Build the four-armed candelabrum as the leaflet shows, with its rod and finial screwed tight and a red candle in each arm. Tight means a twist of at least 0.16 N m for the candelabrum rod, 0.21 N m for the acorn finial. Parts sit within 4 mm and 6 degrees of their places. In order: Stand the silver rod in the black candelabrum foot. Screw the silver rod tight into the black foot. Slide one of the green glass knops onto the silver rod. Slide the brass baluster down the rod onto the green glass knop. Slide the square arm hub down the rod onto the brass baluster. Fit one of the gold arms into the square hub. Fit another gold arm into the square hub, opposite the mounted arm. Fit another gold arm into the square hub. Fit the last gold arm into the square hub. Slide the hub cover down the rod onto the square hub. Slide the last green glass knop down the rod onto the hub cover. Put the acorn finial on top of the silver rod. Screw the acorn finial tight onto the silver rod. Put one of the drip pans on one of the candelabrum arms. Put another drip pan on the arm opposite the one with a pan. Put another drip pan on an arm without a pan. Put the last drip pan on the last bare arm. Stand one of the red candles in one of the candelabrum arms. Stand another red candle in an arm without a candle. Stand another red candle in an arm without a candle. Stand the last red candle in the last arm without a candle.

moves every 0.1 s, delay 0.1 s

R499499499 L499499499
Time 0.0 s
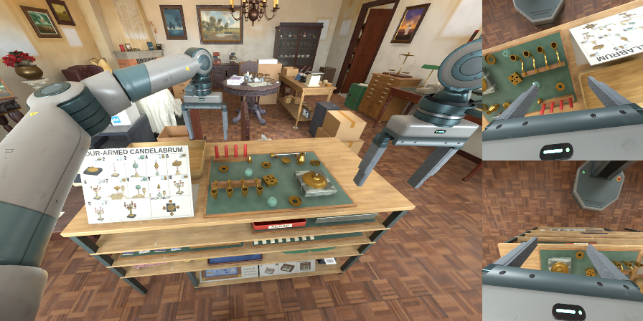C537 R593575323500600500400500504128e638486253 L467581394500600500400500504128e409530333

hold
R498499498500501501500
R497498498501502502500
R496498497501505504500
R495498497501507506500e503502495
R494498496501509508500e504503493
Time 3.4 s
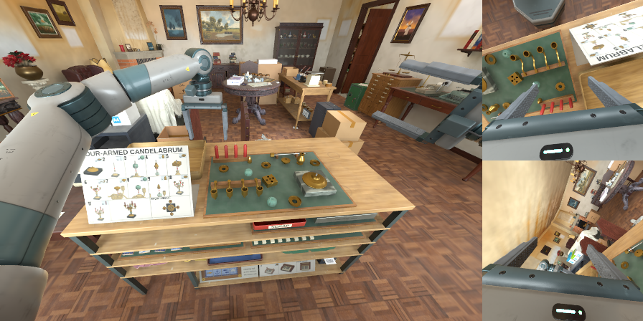C537 R596529362449487585509598520128e667550228 L467581394500600500400500504128e409530333

R487549520450504553500e499524534
R484551514448506550500e498517533
R481553507446508547500e497511534
R480551498448508540500e495506533
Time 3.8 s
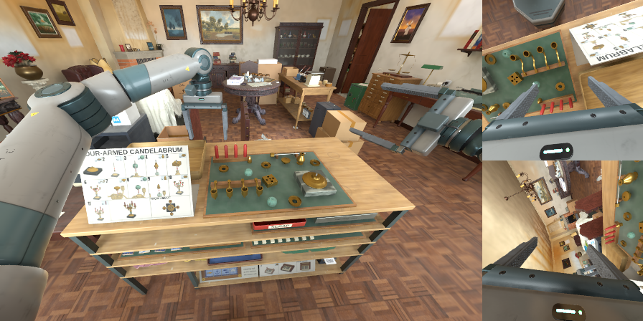C537 R593544370455507589449580468128e666558238 L467581394500600500400500504128e409530333

R477549489449509535500e496502530
R474545481451509529500e494499532 L499499498
R472540475453509523500e494496532
R473535472457508516500e494494532
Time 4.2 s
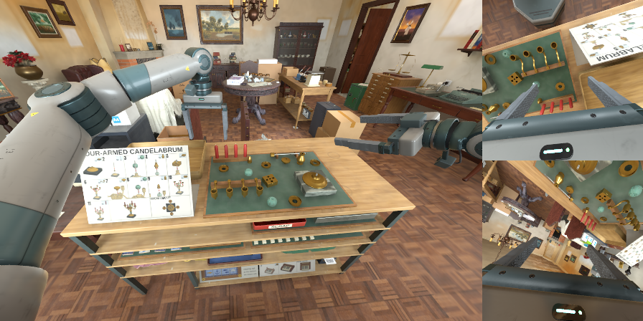C537 R587561368454538580421522443128e665559247 L467581394500600500400500504128e409530333

R476530470462507510500e493491532
R479525470466507505500e493490531
R483520470469507501500e492487530 Le504501501
R487517469471507498500e491485529
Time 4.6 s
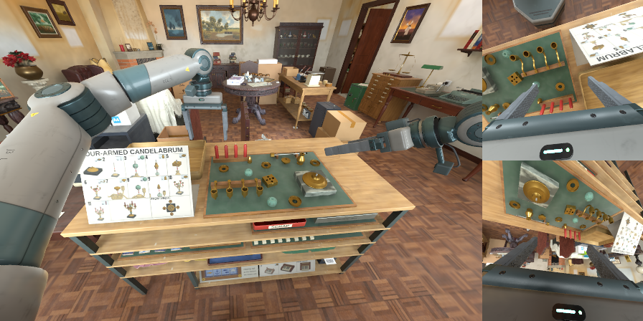C537 R580571360452561563415486448128e663557257 L467581394500600500400500504128e409531333

R491514468473507496500e491483526
R495511468475507494500e491481524
R498508468477508493500e491481522
R501505469479508492500e490480521
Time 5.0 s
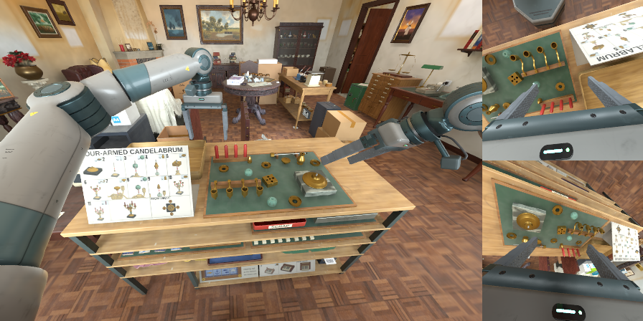C537 R576577349458581542411472465128e661551264 L467581394500600500400500504128e409530333

R504502469480508491500e490478519
R506500470482508490500e491480517
R508497472484508489500e491478515
R509496474486508489500e490480515
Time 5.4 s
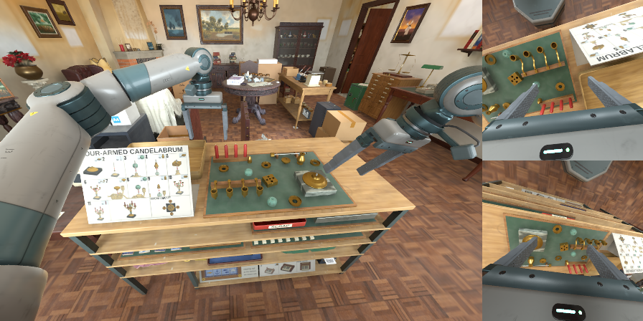C537 R577579339470592525406474480128e658544270 L467581394500600500400500504128e409530333

R509495475487508489500e491481513
R510494477488508490500e492483511
R510493479490507490500e492483510
R510492481491506491500e493484508
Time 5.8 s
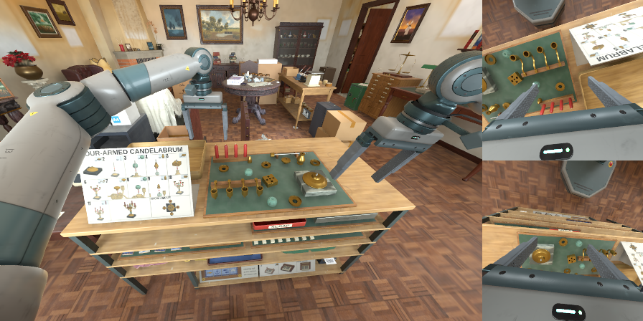C537 R580578331483598513402484492128e656538273 L467581394500600500400500504128e409530333

R509492483493505491500
R508492485494505492500
R507493487495504493500
R506493489496504494500
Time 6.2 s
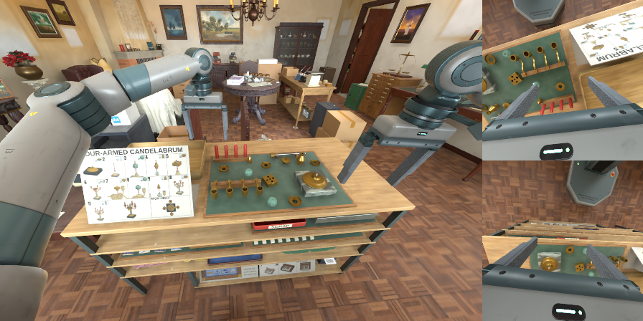C537 R584576326493600505400493500128e654533275 L467581394500600500400500504128e409530333

R504495492497503495500
R503496494498502497500e496493503
R501497496
hold
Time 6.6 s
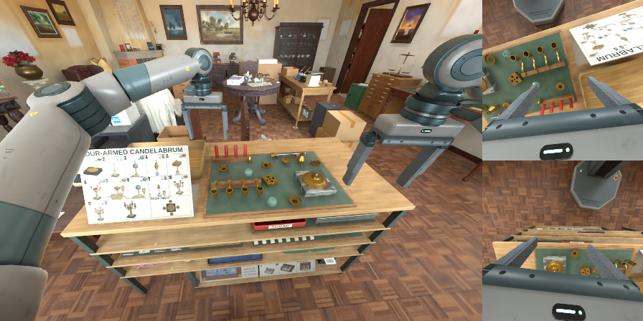C537 R586574323499600501400499504128e653531276 L467581394500600500400500504128e409530333

hold
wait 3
R499498498
R498498498
hold
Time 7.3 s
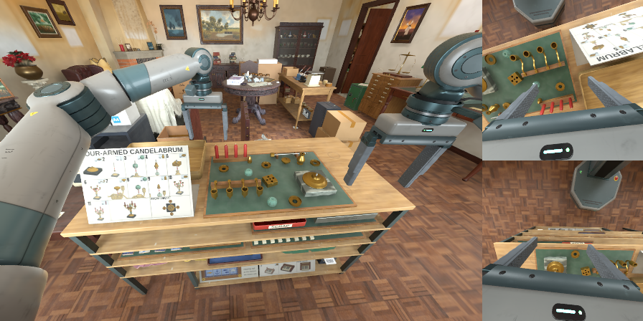C537 R586574323500600500400500504128e653530275 L467581394500600500400500504128e409530333

R498498498
hold
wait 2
L499487499
L499475499
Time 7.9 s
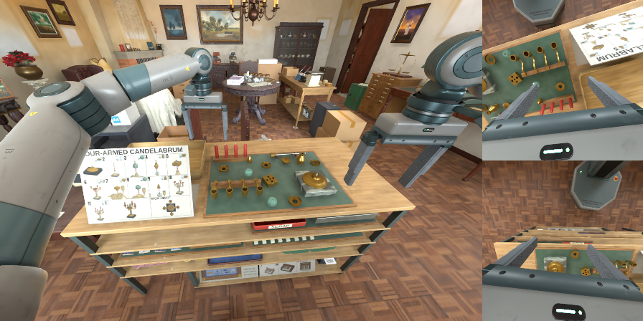C537 R586574322500600500400500504128e653530275 L467581394500600500400500504128e409530333

L499464499
L499464498
L499473498
hold
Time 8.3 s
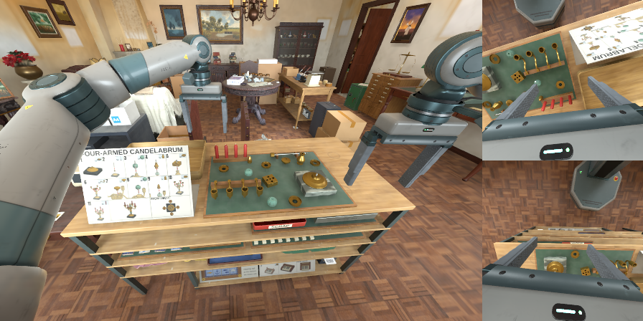C537 R586574322500600500400500504128e653530275 L467572394500600500400500504128e411525332

hold
hold
hold
hold
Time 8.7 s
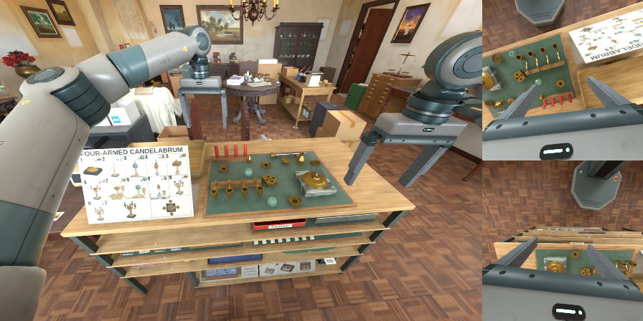C537 R586574322500600500400500504128e653530275 L467569394500600500400500504128e413524332

hold
hold
L498499498
L497498497
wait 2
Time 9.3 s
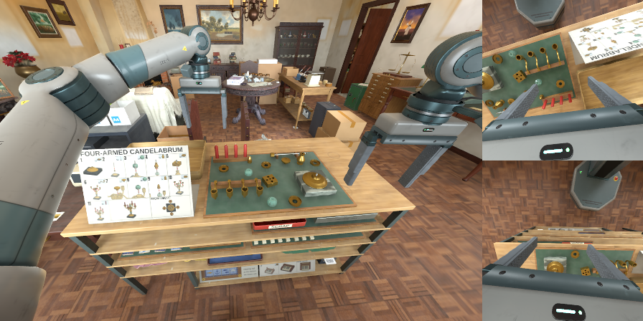C537 R586574322500600500400500504128e653530275 L467568394500600500400500504128e412524332

hold
hold
B500499500
B502494502
B505486504
